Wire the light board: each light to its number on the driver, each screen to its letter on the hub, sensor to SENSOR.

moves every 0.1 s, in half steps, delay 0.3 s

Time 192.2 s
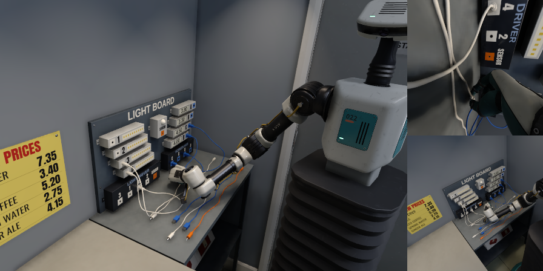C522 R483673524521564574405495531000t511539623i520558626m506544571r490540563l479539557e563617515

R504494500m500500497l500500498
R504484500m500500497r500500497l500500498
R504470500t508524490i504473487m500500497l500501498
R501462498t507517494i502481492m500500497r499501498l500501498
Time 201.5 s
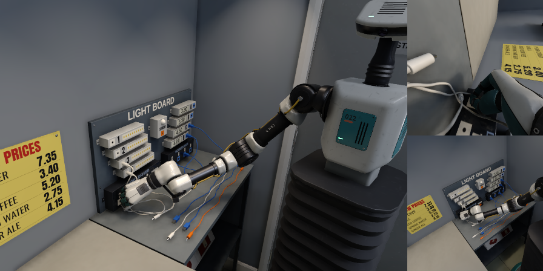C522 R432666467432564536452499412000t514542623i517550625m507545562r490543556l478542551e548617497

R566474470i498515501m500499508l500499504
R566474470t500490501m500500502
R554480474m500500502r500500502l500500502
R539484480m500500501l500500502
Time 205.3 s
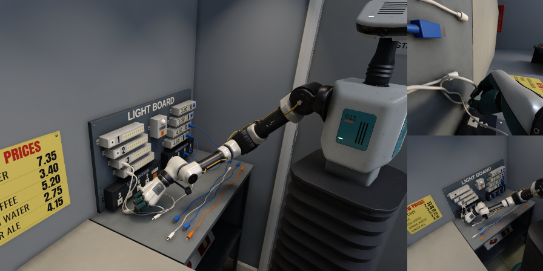C522 R446667460426567508489500401000t515539625i516555626m506544574r490540567l479539559e552611514

Rt500510496i501489496m500500498r500500498l500500499
R506494496t501515495i503483494m500500497r500500497l500500497
R509490495t501517495i503482494m500500497r500500497
R515484491500498500500m500500497r500500497l501501497
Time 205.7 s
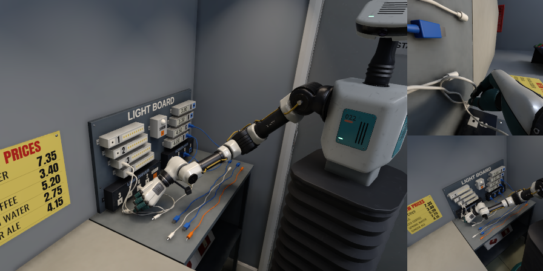C522 R446667460426567509489500401000t515540626i516555627m506544574r490540566l479539559e552611514

R520480489500496500500m500500497r500500497
R524482485500494500500t501517494m500500497r500500497l501501498
R524490480500490500500m500500497r500500497l500500498
R522500475500486500500t501518494m500500497l500500498
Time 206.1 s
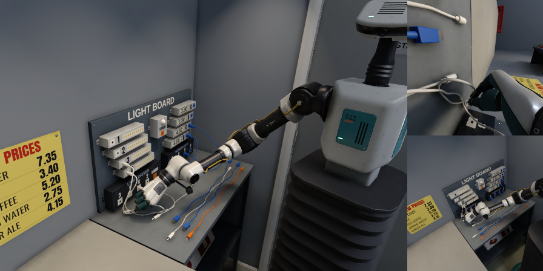C522 R447665459426567508490500401000t515540626i516554626m506544571r490540562l479540556e552611515

R520504474498484499500t501518494m500500497r500501497l500500498
R517512477498482499500m500500497l500501498
R511518481500482500500m500500497
R506524483500484500500r499501499l500501499
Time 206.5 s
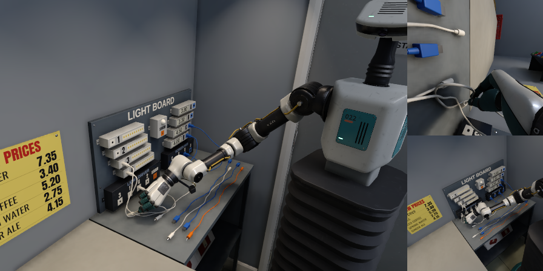C522 R451664455426567502497500400000t515540626i516554626m507544567r490540559l479540553e553610517

R505526485500486500500m500501498l500501499
R506524487500490500500r500501499
R506518492r500501499
R504512495
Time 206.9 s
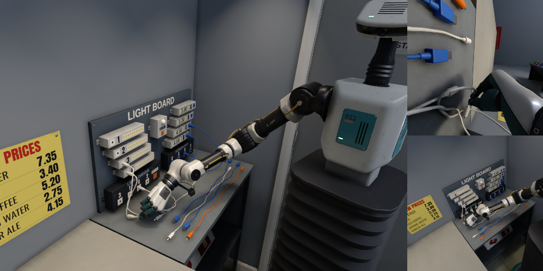C522 R453669452426567494508500400000t515540626i516554626m507544563r490541557l478541552e552611516

Rr500502499
hold
hold
R509498495500506500500
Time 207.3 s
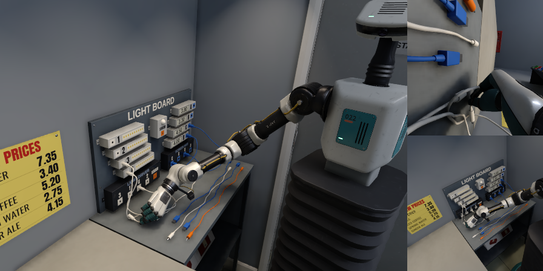C522 R453672450426567491511500401000t515540626i516554626m507545562r490542556l478542551e552612513

R516498488500512500500
R525498478501520498500
R528496471502526501500
R531498470502530501500
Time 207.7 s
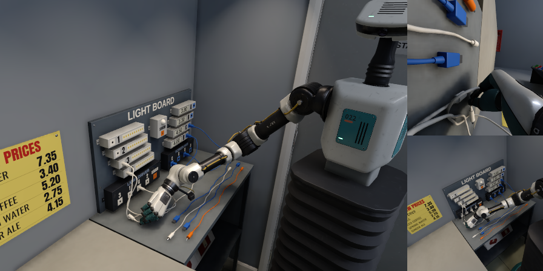C522 R454673450426567493509500400000t515540626i516554626m507545562r490543556l478542551e553613512

R529498469502528501500
R521496472500524500500
R516496479499518502500
R508498488499510502500
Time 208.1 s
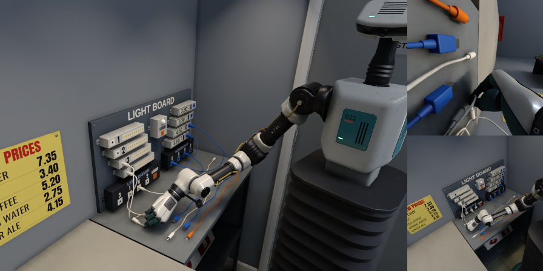C522 R459673445426567506492500400000t515540626i516554626m507545562r490543556l478542551e561620507

hold
hold
hold
hold
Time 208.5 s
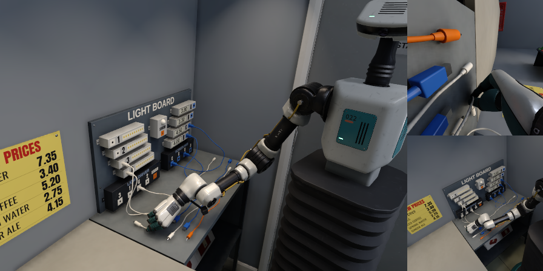C522 R462673442427567514482500402000t515540626i516554626m507545562r490543556l478542551e566625501

hold
Rt501515495i503486495m500500501r500499501l500500501
Rt500505498i501496498m500499505r500497503
Rt500493498i499508499m500498510r500497508l500499504
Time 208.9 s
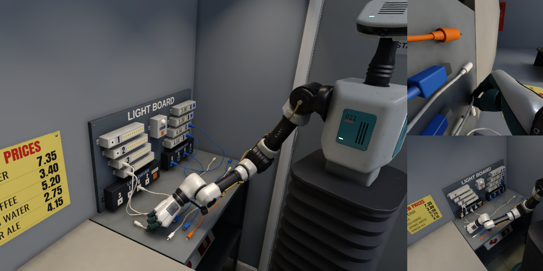C522 R462673442427567514482500402000t515540626i516554626m507545562r490543556l478542551e566625501

Rt499489498i498512499m500500508r500499505l501498505
Rt499489498i498514498m500500506r500500504l500498504
R503496499i499509499r500500502
Rt500497500i499503500l500500502
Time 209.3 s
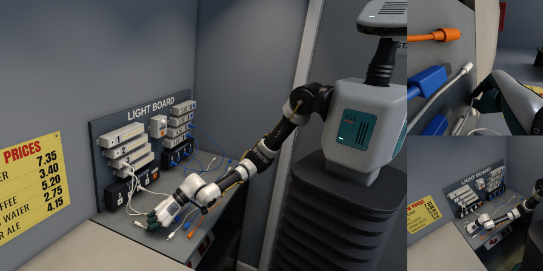C522 R462673442427567513482500402000t515537625i516555626m507543570r490540561l478541554e566625501

Rt500500501m500500501r500500502
Ri500499501r500500502
R501496498t500501500l500500501
R501494498
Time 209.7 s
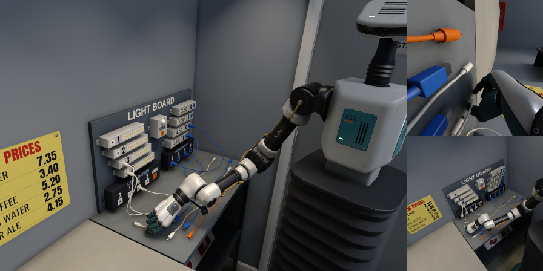C522 R462673442427567514482500402013t515527624i515566625m507544573r490540564l478540557e566625501

R501492498
R501486498l501499501
R503478499
R495476502499508502500
R482478505498518504500
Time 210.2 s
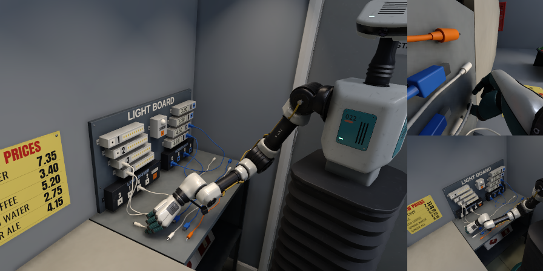C522 R462672442427567514482500402011t515528624i515566626m507544574r490540566l478540558e566625501

R471482507498528505500
R465482509499532506500
R473486506499526506500
R486490502498514504500
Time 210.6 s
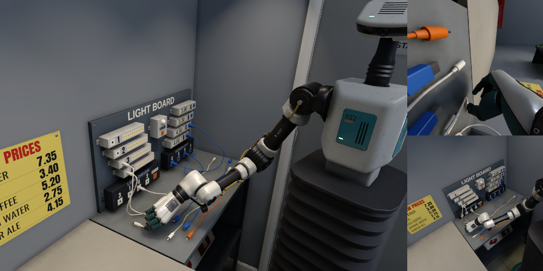C522 R460669443427566517477499403011t515528624i515566626m507544574r490540566l479539559e566625501

hold
hold
hold
hold
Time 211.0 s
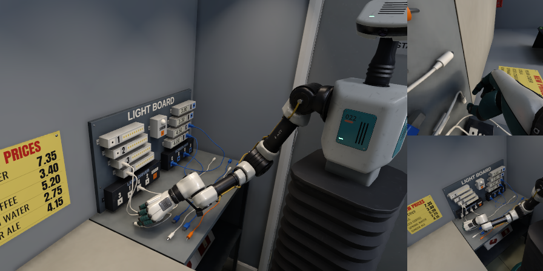C522 R455667445429564528461497408011t515528624i515566626m507544574r490540566l479539559e564626496

R493504501
R483512503
R481522503
R488528501
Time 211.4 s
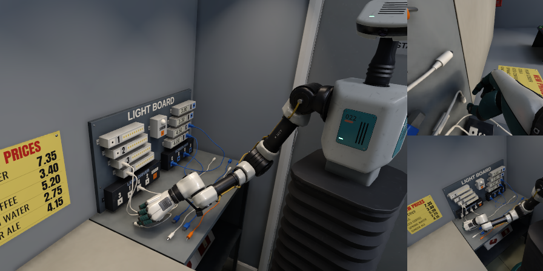C522 R455666445429564528461497408011t515528624i515566626m507544574r490540566l479539559e564626496

R496528500
R500522500
R501512498
hold
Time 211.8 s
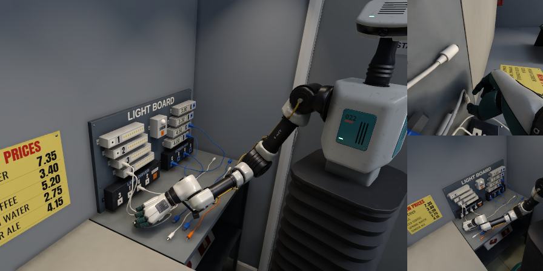C522 R452671446429564528461497408011t515528624i515566626m507544574r490540566l479539559e562626493

hold
Rt502505500i500495500
hold
Ri501494500
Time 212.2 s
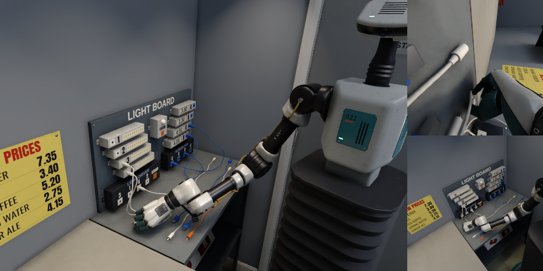C522 R451674446429564528461497408012t513528624i515565626m507544574r490540566l479539559e562626492

Rt502505500i501493499
Ri501493499
Rt501504500i501493499
Rt501501500i500498500
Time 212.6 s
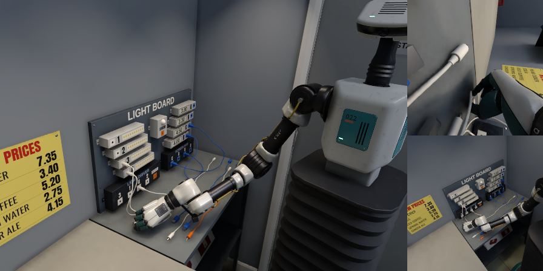C522 R451674446428564528461497408007t514531624i515562626m507544574r490540566l479539559e562626491

Rt502510497i502489496m500500499r500500499l500500499
Rt503520492i504480491m500500497r500500497l500500498
Rt504526489i505473487l501500497
Ri505474488m500500497r500500497
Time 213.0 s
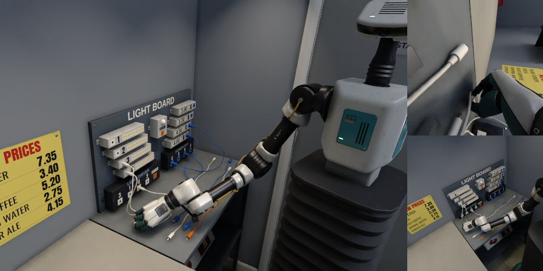C522 R451674445428564528461496408003t514534625i516559626m507544574r490540566l479539559e562626491

Rm500500497r500500497l501501497
Rm500500497
Rm500500497r500500497l500500498
Rm500500497r500500497l500500498
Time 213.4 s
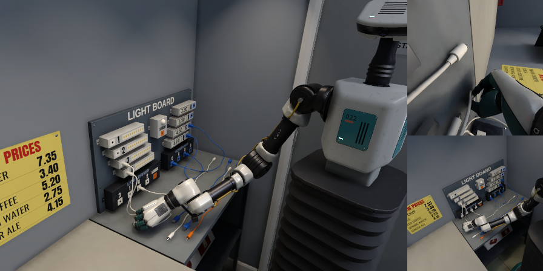C522 R451673445428564528461496408000t514536624i516558625m507544571r490540563l479539557e562626491

R501494503
R504486502m500500497r499501498l500501498
R502472501t503521492i504477490m500500497r499501498
R503462499t503513496i503484494
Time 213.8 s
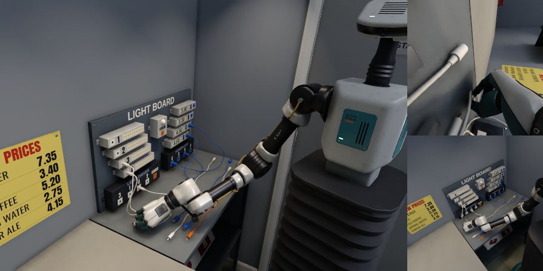C522 R451674445428564528461496408000t514537624i516558625m507544567r491540559l479540553e562626491

R503470499t502510497i502488496m500501498r500501499l500501499
hold
Rr500502499
hold
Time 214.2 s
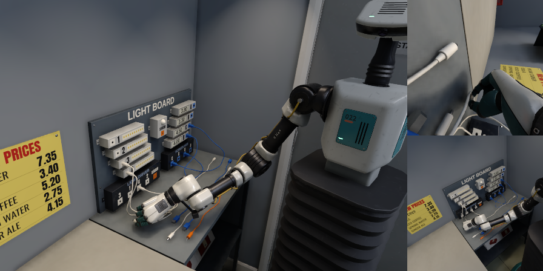C522 R451669446429564528461497408000t514536624i517557626m507544564r490541557l479541552e562626494

hold
R501496498
R500496500
R499494508502502501500
R495490520502504501500
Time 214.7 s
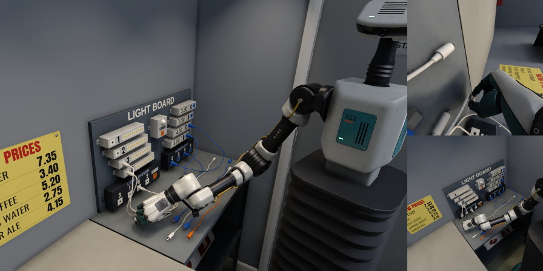C522 R451668446429564528461497408001t514535624i517558626m507545563r490543556l478541551e562626494

R494488532504506502500
R491486540504508500500
R483486543504508500500
R478488540503508499500
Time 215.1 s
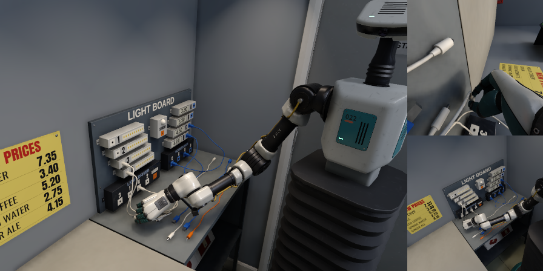C522 R451667448429564530459497409001t514535624i516558626m507545563r490543556l478541551e561625495

R468492536
R465494530502502501500
R463494525
R464496521
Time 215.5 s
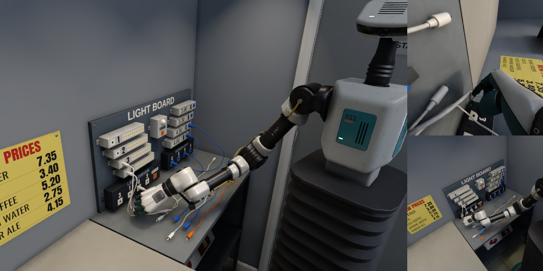C522 R447666457431563535455500411001t514535624i516558626m507545563r490543556l478541551e559622500

R468496518
R476496515
R484496510
R490496508
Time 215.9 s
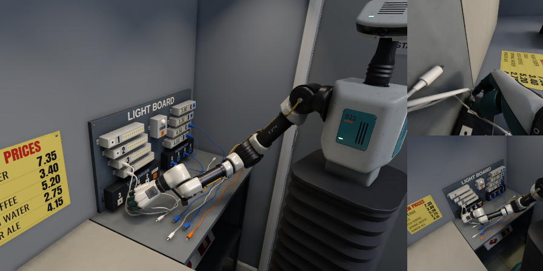C522 R440665462431563535454500411001t514535624i516558626m507545563r490543556l478541551e554620500

R494496504
hold
hold
hold
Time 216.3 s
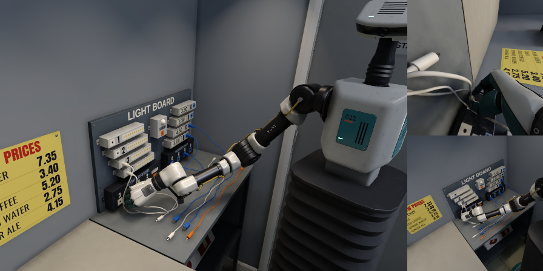C522 R436665465431563535454500411001t514535624i516558626m507545563r490543556l478541551e551619500

R499496502498498499500
R494496504499496497500
R491496505
R491498505
R494498504
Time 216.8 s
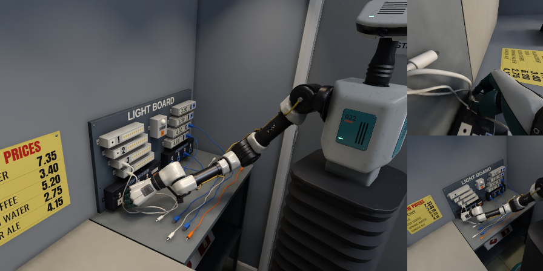C522 R435665465431563535455500411001t514535624i516558626m507545563r490543556l478541551e551618499

R494496504
R494494504
R494494504
hold
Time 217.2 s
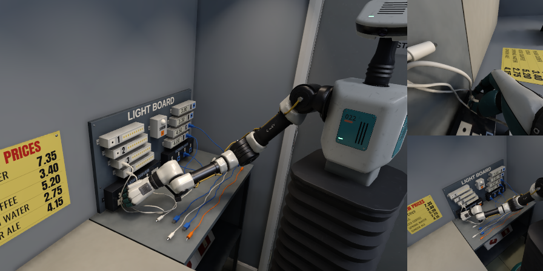C522 R433666466431564534456500410001t514535624i516558626m507545563r490543556l478541551e549617499

Rt501515495i502484494
Rt502518494i503482493
Rt502520492i503479491
Rt503523491i504477490
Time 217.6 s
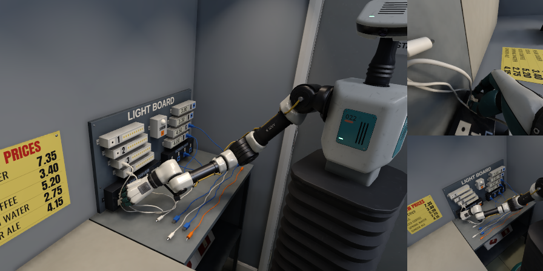C522 R433665466431564534456500410001t515535624i516558626m507545563r490543556l478541551e548617499

Rt502520492i499480491
Rt503522492i496479490
Rt505524490i502475488
Rt506526489i503474487
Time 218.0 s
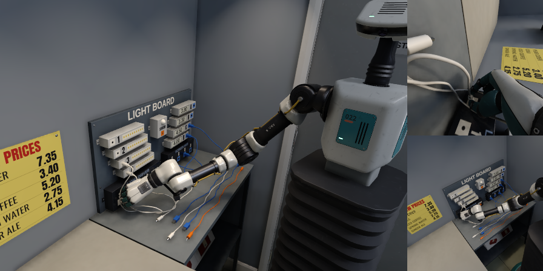C522 R432665467431564534456500410000t513536624i521557626m507545563r490543556l478541551e548617499

Rt506525490
R503496497t505516494i502484493m500500502r500499502l500499501
Rt504502499i500498498m500499507r500499504l500499503
R505498498t503495501i498506500r500498508l500499505
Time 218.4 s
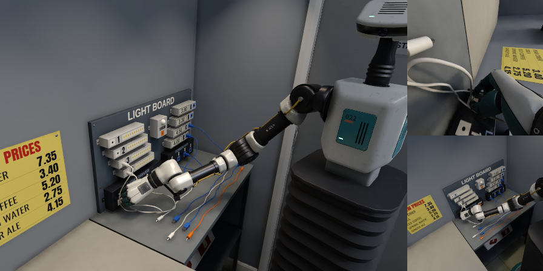C522 R433665467431564534456500410000t512536624i517557625m507545563r490543556l478541551e548617499

R506498496497500501500t503494501i498507500m499500506l500499504
R511500496i498506501m499500502
R513500495495498502500i499503500m500500502r500500502l500500502
R514502493492498503500t500499500i500501500m500500502r500500502
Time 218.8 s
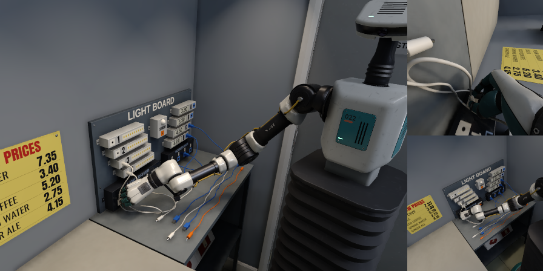C522 R433665467431564534456500410004t514533624i516560625m507544569r490541562l478540555e549617499

R513502495l501500502
Rm500500502
R505498498497500501500
Ri500499500m500499501l500500501
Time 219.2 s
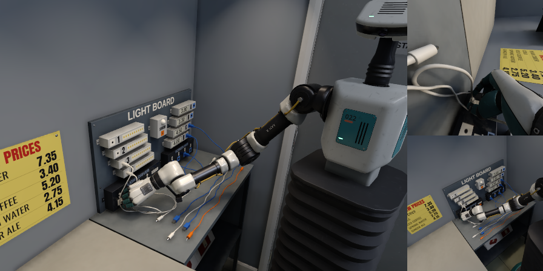C522 R435666465430564531457496410009t515530625i515564625m506544572r490540565l478540557e550617500

R503498499500500500500m500499501
hold
Rl500499501
Rt500503500i500498500
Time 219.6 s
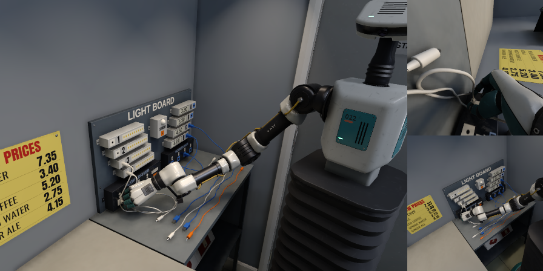C522 R435667465429564530457494410009t515530625i515564625m506544574r490540566l479540559e551618501

R500494500t500506500i500495500
R499492502
Rt500505500i501495500
R500494500t500500499i501495500
Rt500504499i501496499
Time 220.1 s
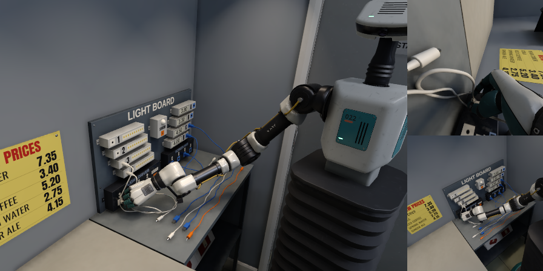C522 R435666465430564530457495410003t515533625i516560626m506543574r490540566l478539560e551618501

Rt501515495i502486495m500500498r500500498l501501498
R499496502t502526490i504477489m500500497r500500497
R497496503t502525490i504477489m500500497l501500497
Rt501521492i503481491m500500497r500500497l500500497
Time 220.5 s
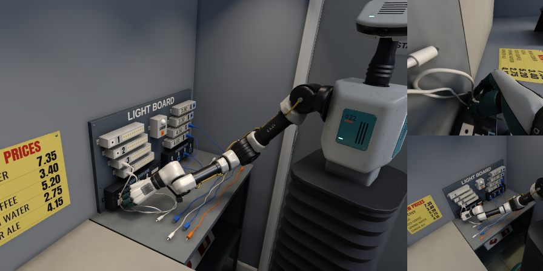C522 R435666465430564530457495410000t516535624i516557626m506543574r490540566l478539560e551618501

Rt501521491i503480491m500500497r500500497
R494498504t501522491i502479490m500500497r500500497l500500498
R490494502t501519491m500500497r500500497l500501498
R488492503t502520491i501481490m500500497r500501498
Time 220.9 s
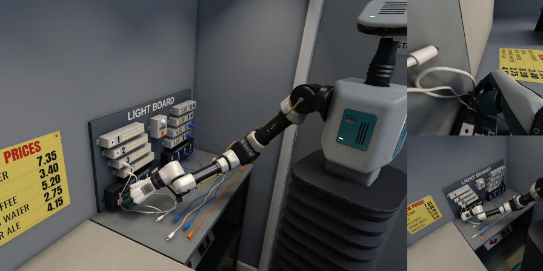C522 R435666466430565530457495410000t517541623i520552624m506544570r490540562l479539556e550617501

R482492505t502521490i502480489m500500497r500501498l500501498
R479492508t503522489i503479488m500501498
R477492512t499500502i498501502m500500508r500499507l500499506
R477492512t499495502
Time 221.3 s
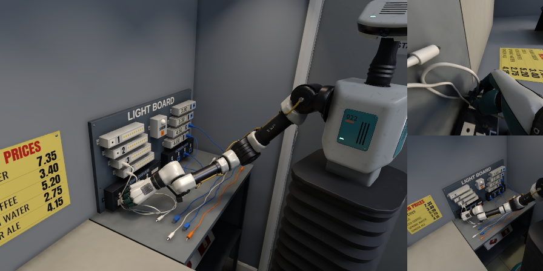C522 R435666466430565530456495410000t516543623i518551624m507544567r490541559l478540554e550617500

hold
Rt501513496i502487495m500500501r500501501l501500501
Rt502527489i505475488m500500497r500500497l501500497
Rt504536482i507467481
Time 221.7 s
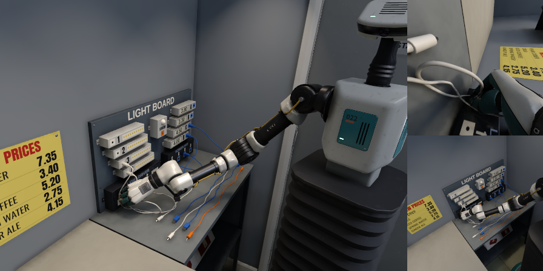C522 R432667468430565530457495410000t515540625i516553626m507543573r490540565l478539559e549617500

Rt504534483i507469482m500500497r500500497
Rt503530485i506472484m500500497r500500497l500500498
Rt503531483i506471482m500500497l500500498
Rm500500497r500500497l500501498
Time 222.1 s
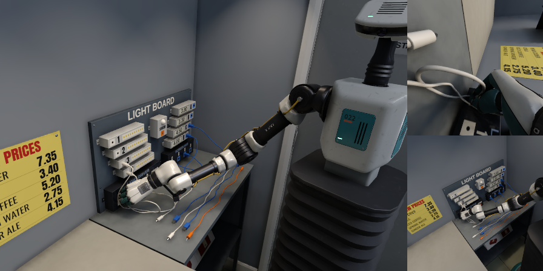C522 R431667468430565530456495410000t516544624i517549625m507543571r491540563l479539557e548617500

Rm500500497r500500497l501501498
Rm500500497l500501498
Rm500500497r499501498l500501498
hold
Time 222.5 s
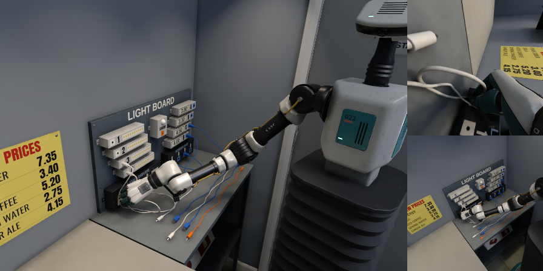C522 R432667468430565530456495410000t514544624i518549624m507544568r491540560l479540554e548617500

Rt505523489i504479489m500500501r500500501l501500500
R500486496t503505497i500497497m500499505r500500504l501499504
Rt503490500i498512500m500500506r500502506l501497505
R502488496t502488501i498514501m500500507r500500507l500499506
R508490493t501490501i498513502m500500504
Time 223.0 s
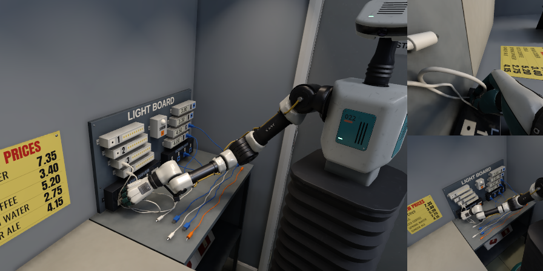C522 R432667468430565530456495410000t513542624i517549625m507544565r490540558l479541552e549617500

R517496492i499509501m500500503l500500502
R522502490500500500500i500502500l500500501
R520500489
R515500491i500499500
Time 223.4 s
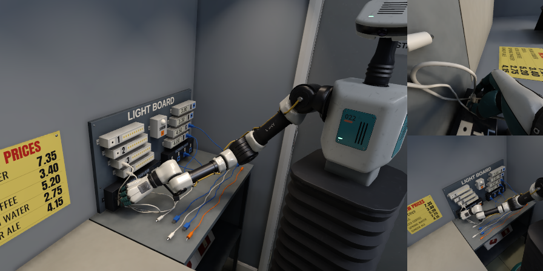C522 R432666467429564530457495410007t515531625i515563626m507543573r490540566l479539559e548617500

hold
hold
hold
hold
